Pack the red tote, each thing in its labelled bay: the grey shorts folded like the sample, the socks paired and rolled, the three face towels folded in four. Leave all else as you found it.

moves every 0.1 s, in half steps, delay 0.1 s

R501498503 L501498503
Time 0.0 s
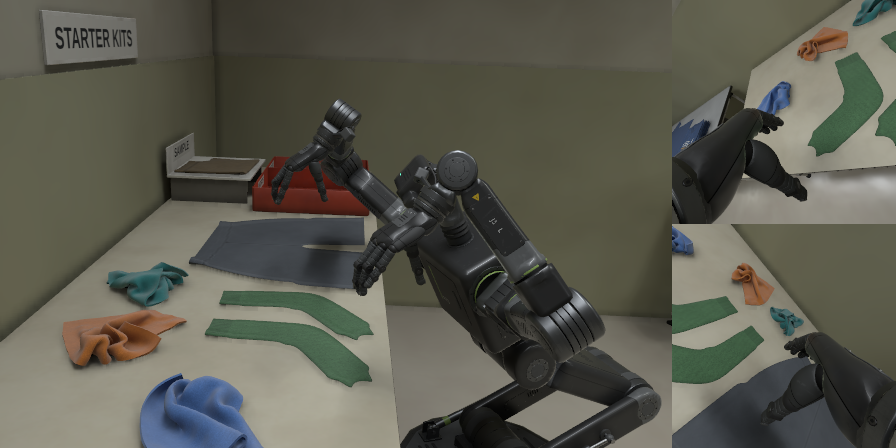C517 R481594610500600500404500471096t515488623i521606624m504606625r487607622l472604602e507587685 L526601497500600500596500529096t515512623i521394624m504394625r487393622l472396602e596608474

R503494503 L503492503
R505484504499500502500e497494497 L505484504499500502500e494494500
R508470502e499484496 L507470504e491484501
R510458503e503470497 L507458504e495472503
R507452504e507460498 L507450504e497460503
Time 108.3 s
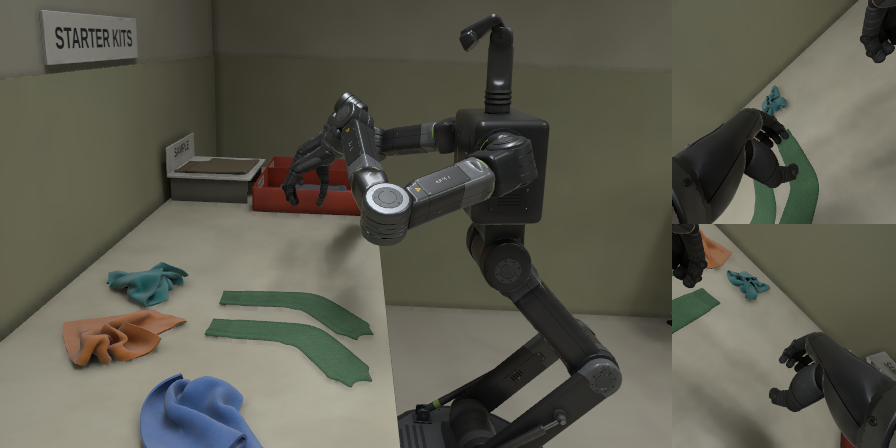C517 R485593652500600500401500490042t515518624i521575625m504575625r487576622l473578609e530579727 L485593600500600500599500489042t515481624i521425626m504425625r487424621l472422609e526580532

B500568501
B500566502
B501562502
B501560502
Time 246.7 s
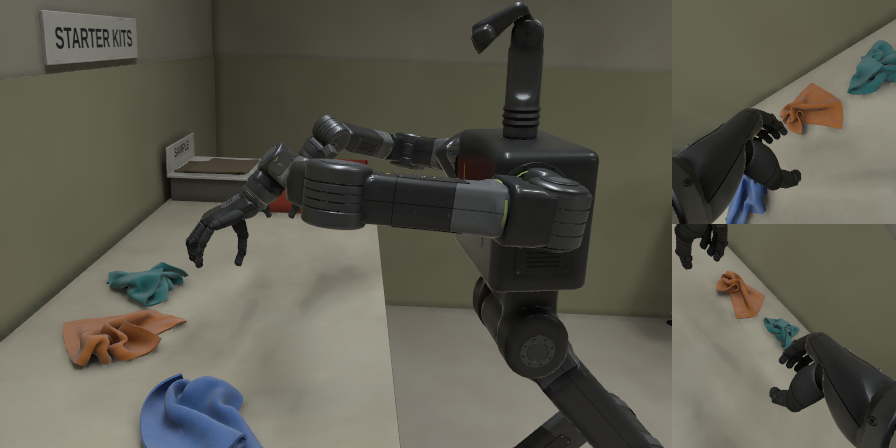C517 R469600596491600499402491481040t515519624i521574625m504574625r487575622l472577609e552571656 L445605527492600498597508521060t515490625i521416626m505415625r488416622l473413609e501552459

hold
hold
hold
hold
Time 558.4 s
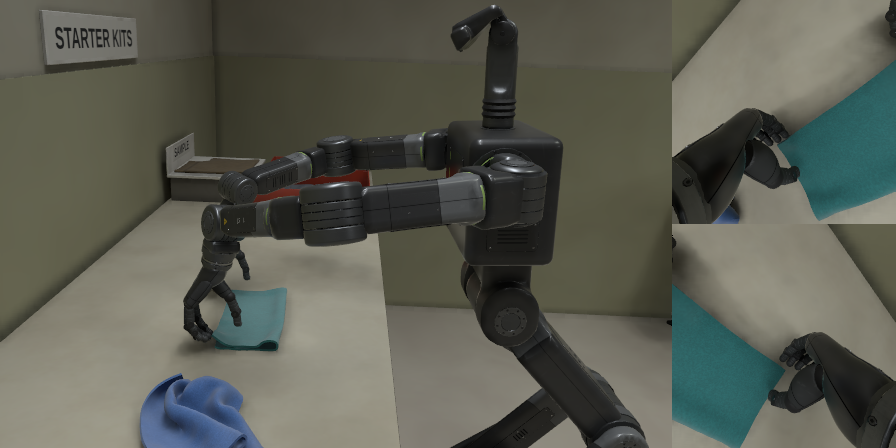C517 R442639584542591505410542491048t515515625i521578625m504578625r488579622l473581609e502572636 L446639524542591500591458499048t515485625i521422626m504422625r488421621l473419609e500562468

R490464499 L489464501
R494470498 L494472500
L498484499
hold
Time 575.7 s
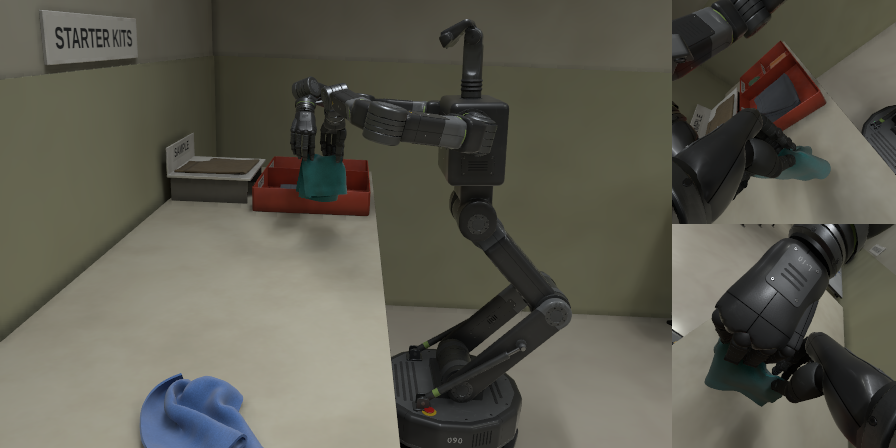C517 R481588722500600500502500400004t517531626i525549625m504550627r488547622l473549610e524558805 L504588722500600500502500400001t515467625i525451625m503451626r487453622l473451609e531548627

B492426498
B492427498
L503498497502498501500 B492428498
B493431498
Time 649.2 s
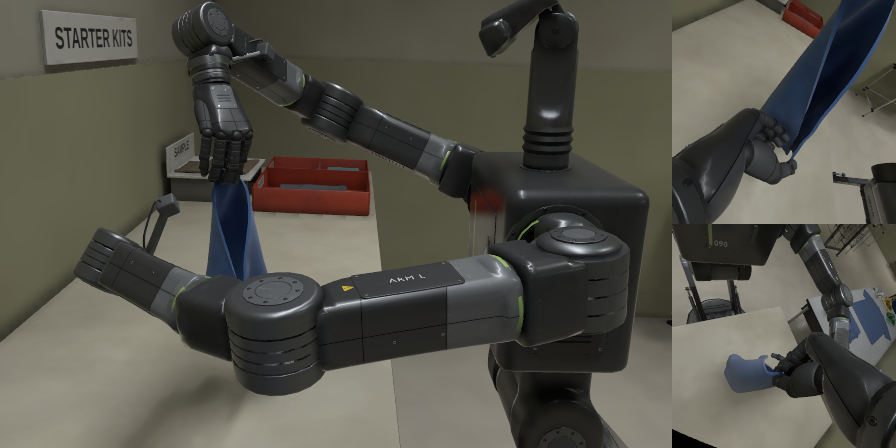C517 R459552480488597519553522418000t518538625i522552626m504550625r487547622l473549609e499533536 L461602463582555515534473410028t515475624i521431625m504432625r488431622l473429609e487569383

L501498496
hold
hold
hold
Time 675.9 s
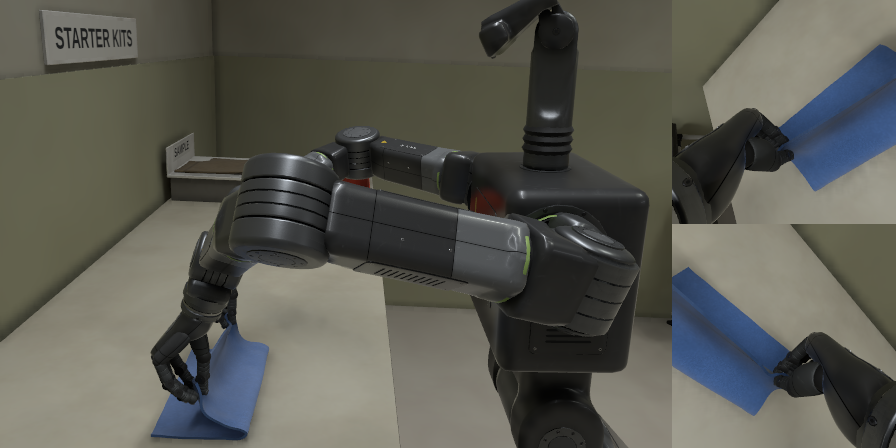C517 R450631513531595502405531494000t515538625i523551626m504552626r487547622l473549609e512558568 L449631453531595498595469492000t515459625i520447626m504450625r488453622l473451610e488541388

R463544498502500488500e464522455 L463542498499500489500
R467538498501500490500 L467538498499500489500e491566516
R473532500502500492500 L475532498499500491500
R479524500 L482526496
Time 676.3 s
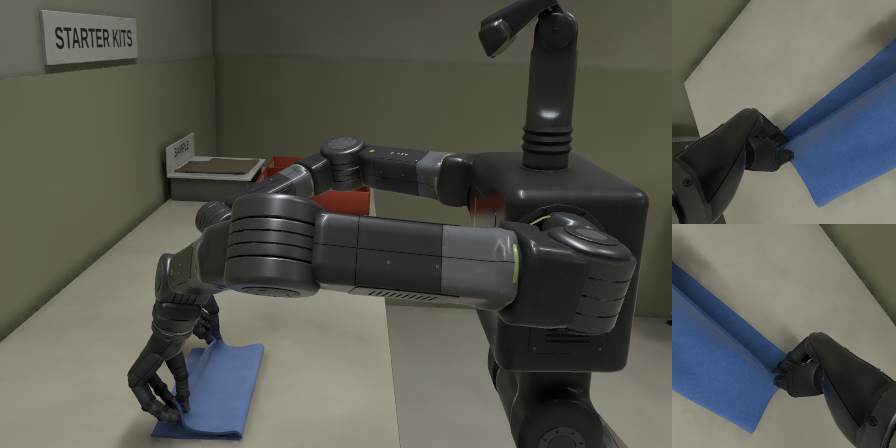C517 R442639513540592503408540494000t515538625i523551626m504552626r487547622l473549609e506562560 L442639453539592497592461493000t515459625i520447626m504450625r488453622l473451610e486552392

R488516498501500498500 L486516498501500498500
R494508498
hold
L503498499500500500500
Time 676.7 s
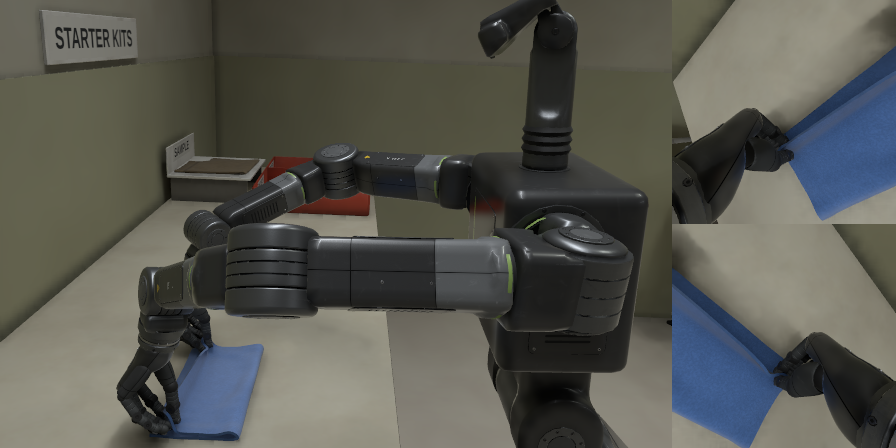C517 R439643512542591503409542494000t515538625i523551626m504552626r487547622l473549609e503565556 L438643453542591497590458493000t515459625i520447626m504450625r488453622l473451610e485558394

hold
hold
R502496501t502522491i497489495m500495497r500503501l499502501 Lt502480492i500512496m500504498r500498500l499497500
R504494501t501505497i499506501m500508500r500511501l497510502 L503496497t500498497i501497499m500491500r499489501l496488502
Rt500484500i500520501m500520501r499525501l498522501 L505494497t499518500i501481500m500479501r498471502l498477501
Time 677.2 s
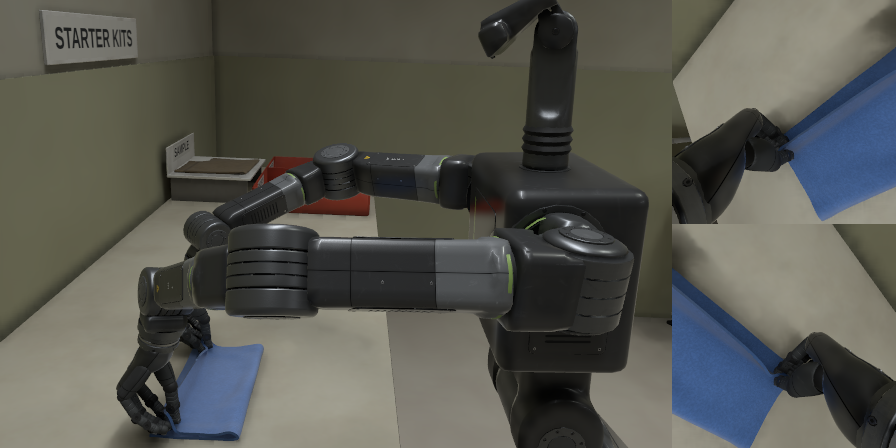C517 R439643512542591503409542494000t515538625i521551626m504552626r487548622l472551610e503565556 L438643453542591497590458493000t516460625i521447627m504449626r488451622l472450610e485558394

R504494499t501478499i500525500m500524500r500524500l500526499 Lt499525500i500478499m500475500r499469501l501474499
R504494499t500477499i499521498m500517499r501516499l501517499 L504494499t500525500m500483500r501481499
R503492499t500489499i500512498m500509499r501509499l501509499 L503494499t500512499i500490499m500491499r502494498l502490499
R499492497r500506499l501505499 L501492498i500494500l501495499
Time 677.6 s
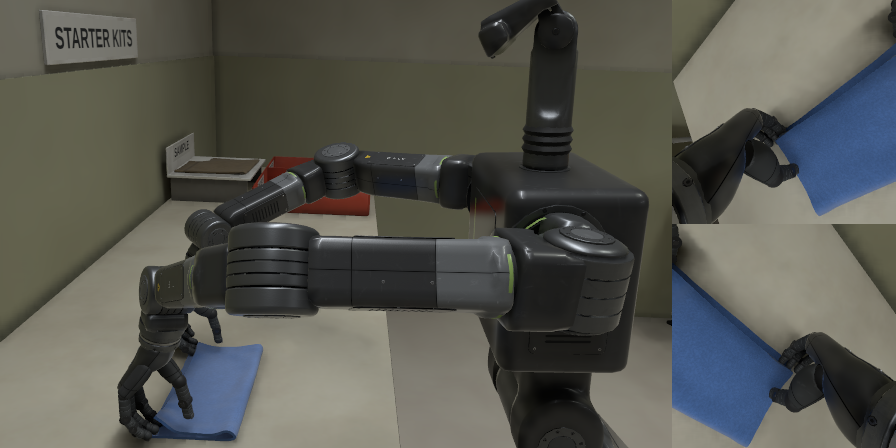C517 R439643513542591503409542494041t515519624i521573626m504575625r487573622l471576610e503565556 L439643453542591497590458493040t515481625i521427626m504425626r486421623l472424610e485558394

R495492496i500502500 L496492499i500495500r500500499l500498500
R490492497r500502500 L492492499
R488492498 L487492500i500500499
R488490498 L487492500
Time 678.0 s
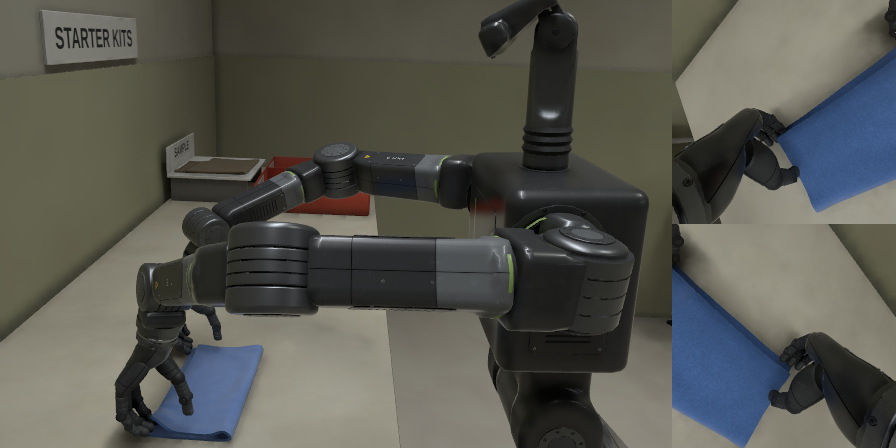C517 R438642513542591503409542494049t515515624i521579625m504578625r487579621l472581609e503564556 L438642453542591497590458493049t515485624i521420626m504422625r487421621l472419609e485557394

R487490496 L485490501i500501500
R486486498 L485486499
R484482497 L485482499
R486476498 L487478500i500501500
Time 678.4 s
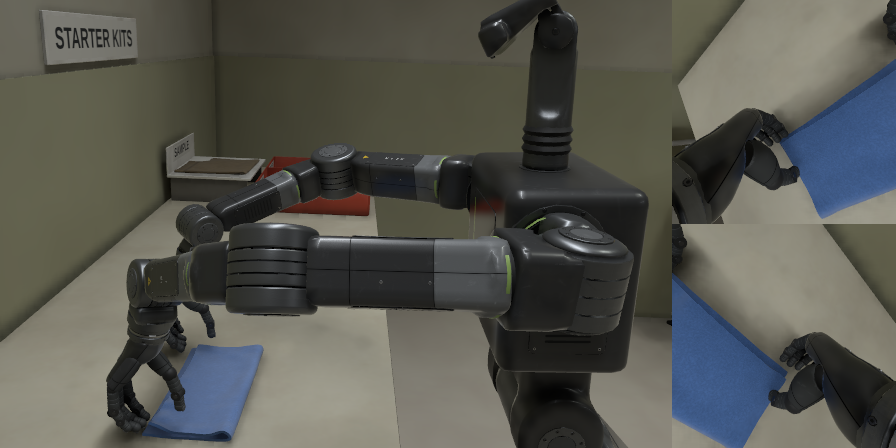C517 R435640512542591503409542494049t515515624i521579625m504578625r487579622l472581609e502564554 L435640453542591497590458493049t515485624i521421625m504422625r487421621l472419609e485558396

R487472496 L487474500
R488466498 L489468501
R490464499 L490464499
R494472498 L494472500
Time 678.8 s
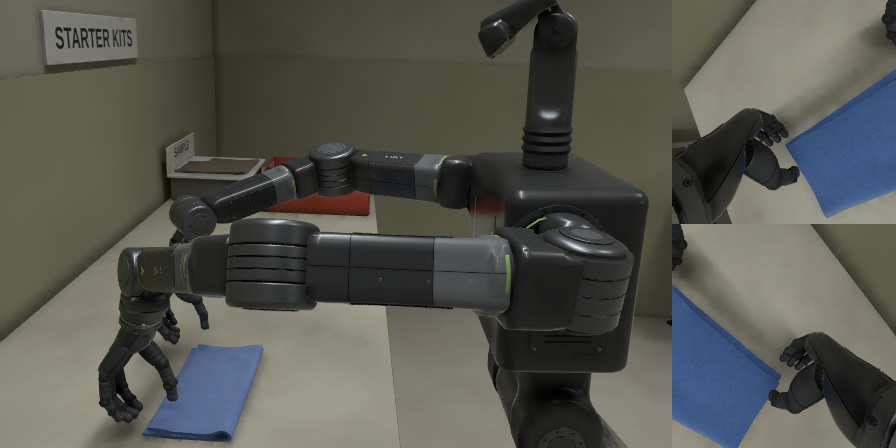C517 R432635512542591503409542494049t515515624i521579625m504578625r487579622l472581609e501563552 L432635453542591497590458493049t515485624i521422625m504422625r487421621l472419609e485557397

hold
hold
hold
R503496499500498500500 L504496499499502502500
R503494497499494502500 L508494501501506503500
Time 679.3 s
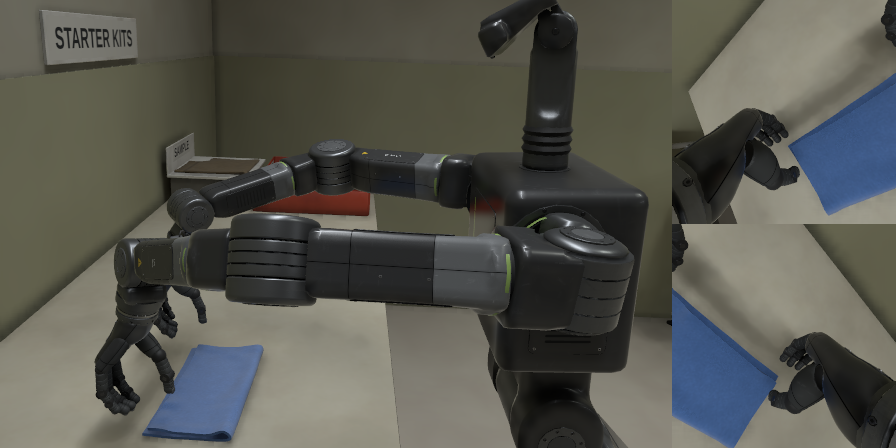C517 R431633512542591503409542494049t515515624i521579625m504578625r487579622l472581609e500562551 L431633454542591497590458493049t515485624i521422625m504422625r487421621l472419609e485556397

R504492495499488504500 L510492501503512505500
R502490492498484506500e503492505 L513490504503516505500e503490490
R503488490498482508500 L515488505504520508500e502484486
R504486489498478508500 L517488506504524508500
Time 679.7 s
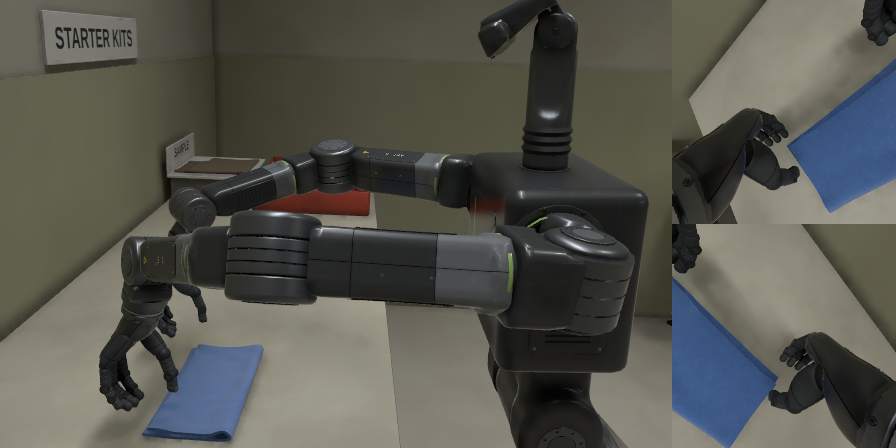C517 R432632511539592505409540486049t515515624i521579625m504578625r487579622l472581609e501561552 L433632454539592494591461485049t515485624i521422625m504422625r487421621l472419609e485554395

R505488485495474509500 L520488509506528508500
R506488483494472511500 L523488512505532510500
R506488483494468511500 L525488514505534510500
R506488483496466511500 L526488517506536513500
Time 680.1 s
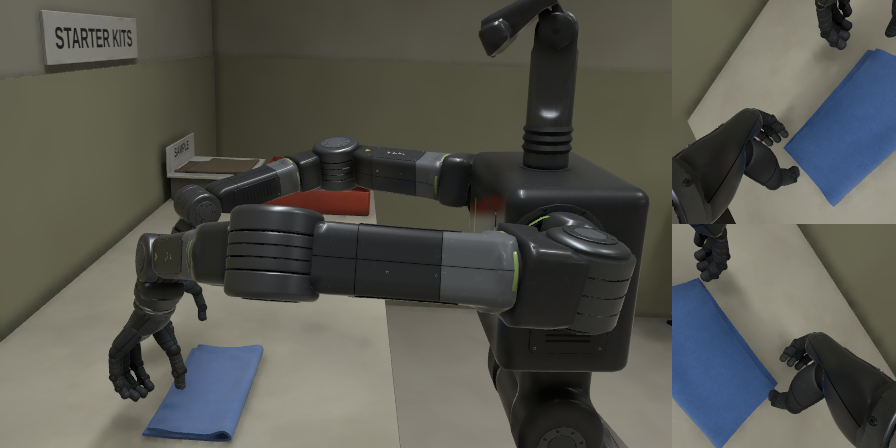C517 R432630509533594508410534472049t515515624i521579625m504578625r487579622l472581609e502560554 L435630456533594491589466469049t515485624i521422625m504422625r487421621l472419609e486552391

R506490481494466513500 L528490518506536513500
R509492480494466513500 L529492516506536513500
R509494478494466513500 L528494518506538513500e504496482
R507494479496466513500 L528494518507538511500
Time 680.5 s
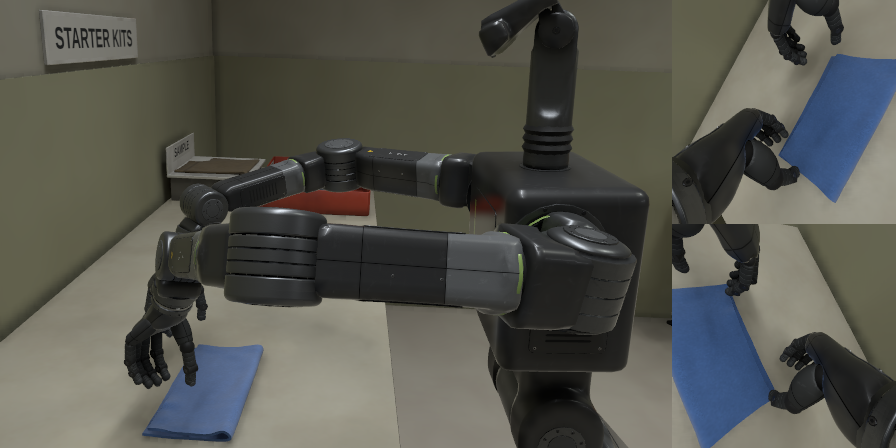C517 R432628506522597511418525449049t515515624i521579625m504578625r487579622l472581609e504562557 L440629460521597487580475445049t515485624i521422625m504422625r487421621l472419609e487551387

R507496479494466511500 L529496520507538511500
R507496479494466511500 L529498520508536509500
R509500478493464508500e500512500 L531500521508536507500
R508500475491464508500 L531500523509538505500
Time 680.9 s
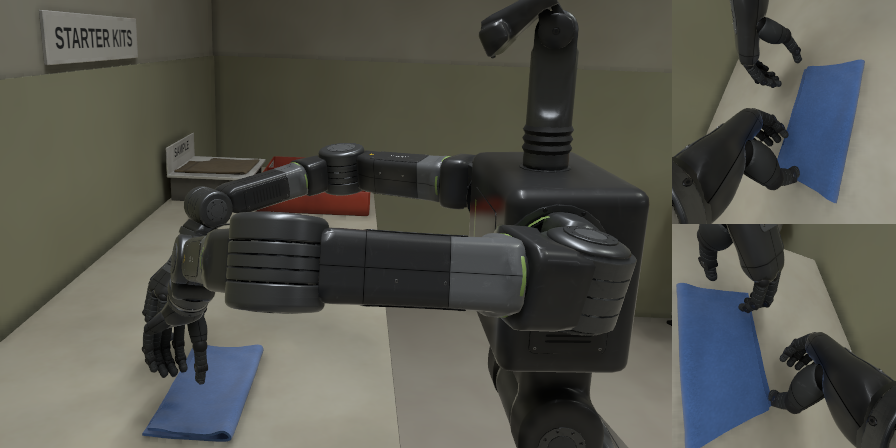C517 R433628502512599512430517431049t515515624i521579625m504578625r487579622l472581609e505564559 L445629464511599488566483426049t515485624i521422625m504422625r487421621l472419609e487551384

R508500475490464505500 L532502525510538503500
R511504474490464505500 L532504525510538503500
R511508472491464503500 L533506528511538504500
R511510472491464503500 L535510528511538504500e497530501
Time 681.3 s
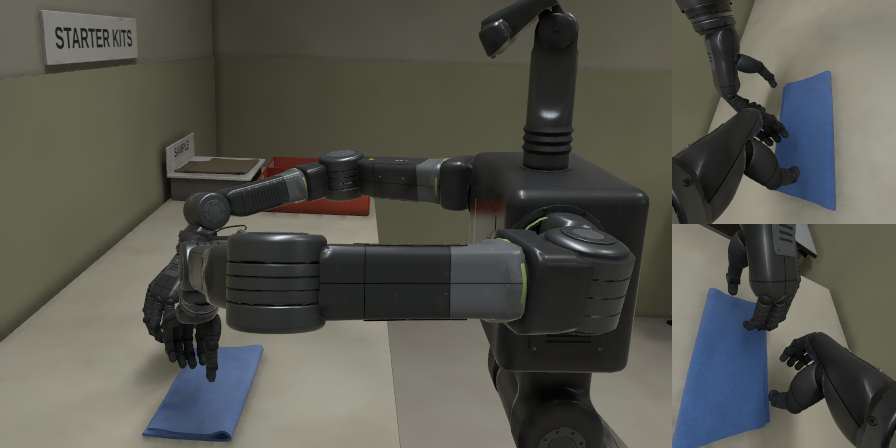C517 R434629497506599508448510415049t515515624i521579625m504578625r487579622l472581609e505567559 L450629469506599491545489411049t515485624i521422625m504422625r487421621l472419609e487555382

R512512470491466503500 L532512530510538503500e498530506
R511514472490466505500 L531514529510538503500e499534508
R511516472492466506500 L529514528510536503500
R510518476492468506500 L525518525510534503500
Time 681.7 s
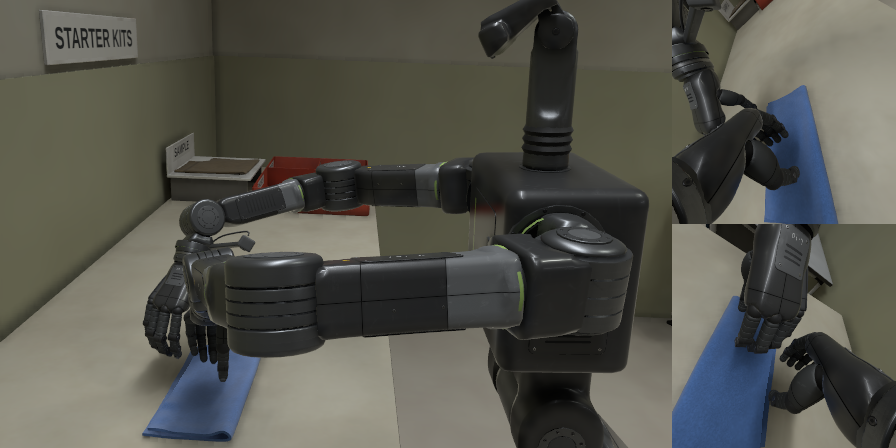C517 R436632492502600503468503405049t515515624i521579625m504578625r487579622l472581609e504572556 L456632475502600497522496402049t515485624i521422625m504422625r487421621l472419609e487561383

R510518476492470504500 L520520523508532502500
R509520480493474502500 L517520520508528502500
R506526481496480501500 L513526517506522502500
R505534485497484501500 L510532514504516501500
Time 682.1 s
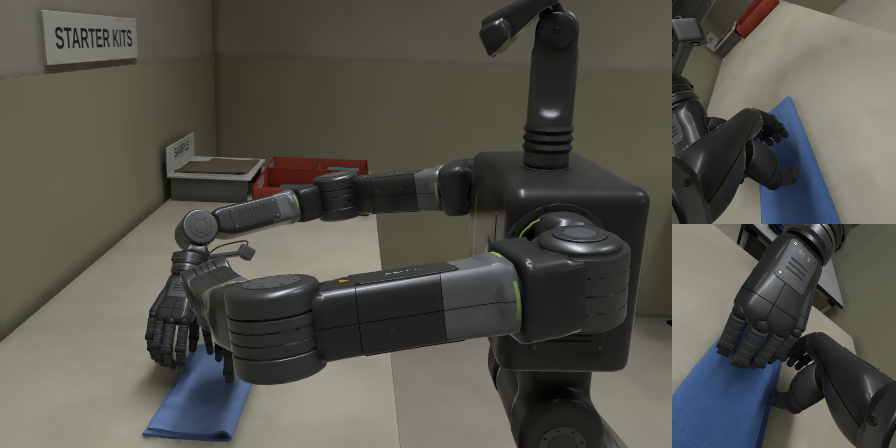C517 R437636487500600498487498401049t515515624i521579625m504578625r487579622l472581609e503577552 L459636480500600502502502400049t515485624i521422625m504422625r487421621l472419609e487569385

R504532489499490502500 L505534510502512501500
R505526491499492502500 L504528508500508500500
R504520495 L503522503
R503518497500498500500 L503518499
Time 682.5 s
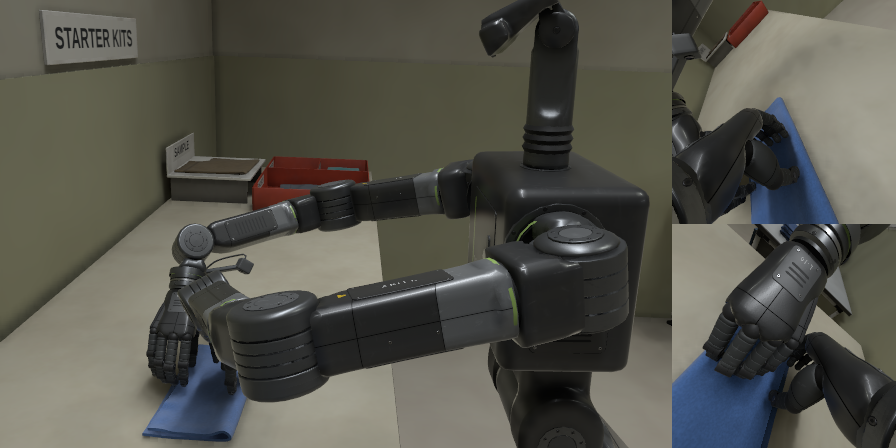C517 R438642486499600497494497400049t515515624i521579625m504578625r487579622l472581609e502581549 L460642482501600502494502400049t515485624i521422625m504422625r487421621l472419609e487575388

R501514498 L503516499
R500512500 L503512499
R502510501e497500497 L503510499e499502504
R502508501 L503508499
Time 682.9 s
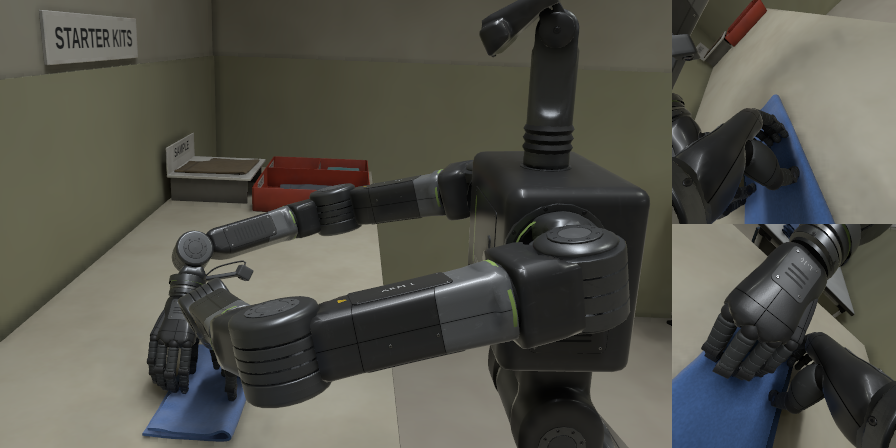C517 R438645485500600497494497400048t515515624i521579625m504578625r487579622l472581609e502583547 L460645482500600502494503400048t515485624i521422625m504422625r487421621l472419609e488577389

hold
Rt500500501 Lt500499501
L501506498500502500500m501499501
Li500499501
Rm501500500
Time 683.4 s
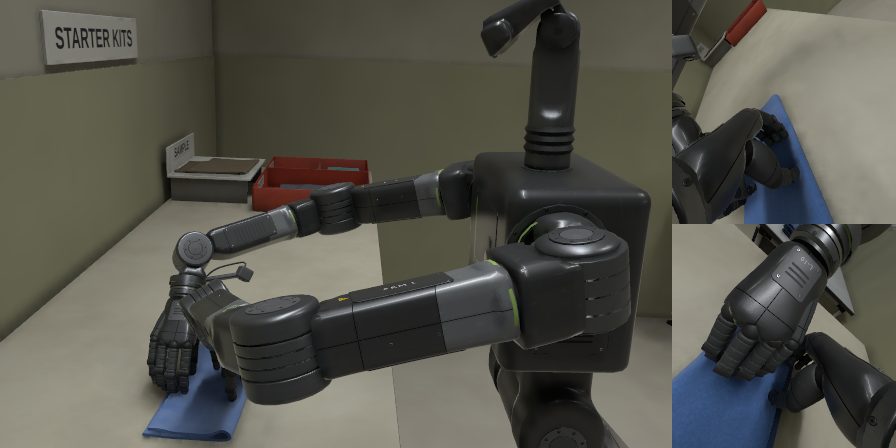C517 R438645485499600497494497400048t515515625i521578625m504578625r487579622l472581609e502582547 L460645482500600503494503400048t515485625i521422625m504422625r487421621l472419609e487577389

hold
Rt499502500i500498500m500499501r500498500l500497500 Lt499497500i500502500m500502500r500502500l500501500
Rt499505500i500495500m500496501r500495500l500494500 Lt499494500i500506500m500505500r500505500l500504500
Ri500495500m500495500r500495500l500494500 Li500507500
Rt500505500i500495500m500494500r500495500l500494500 Li500507500m500505500r500505500l500504500
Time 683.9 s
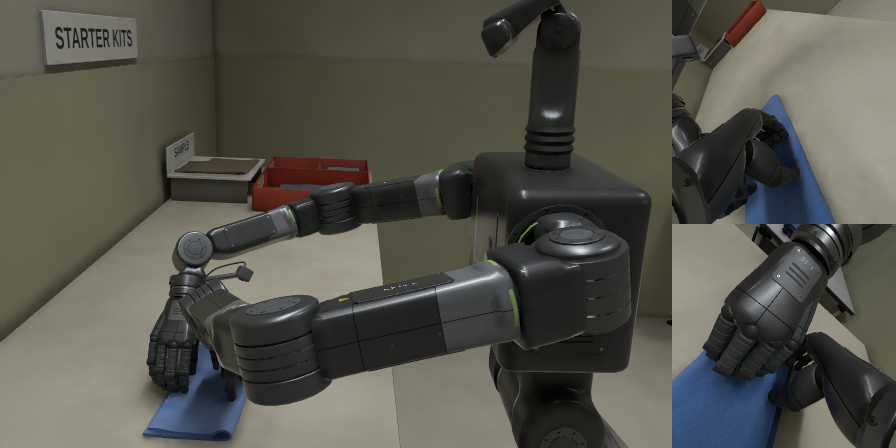C517 R438645485499600497494497400046t515516625i521577625m504577626r487577622l472578609e502582547 L460645482500600503494503400045t515484625i521424626m504424625r487423621l472421609e487577389

Rt500506500i500495500m500494500r500495500l500494500 L503506497t500494500i500507500m500505500r500505500l500504500
Ri500495500m500495500r500495500l500494500 Li500508499m500505500r500505500l500504500
R504506499t500506500i500495500m500494500r500495500l500495500 Lt501494499i500508499m500505500r500505500l500504500
Rt500507500i500495500m500494500r500495500l500495500 Lt501493499i500507499m500505500r500505500l500505500
